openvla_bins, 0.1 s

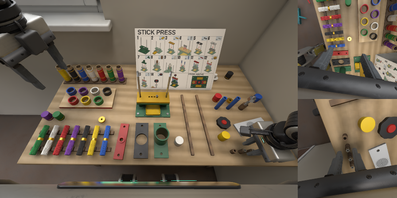R 369 182 447, 6 57 82, 1 -82 57, 25. L -261 -66 322, 0 58 82, 34 -77 54, 69. Base. Head 0 55. Camera 536, 0 -57 -82

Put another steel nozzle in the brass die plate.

129 130 130 128 128 128 59 128 128 128 128 128 128 161 128 128 128 128 128
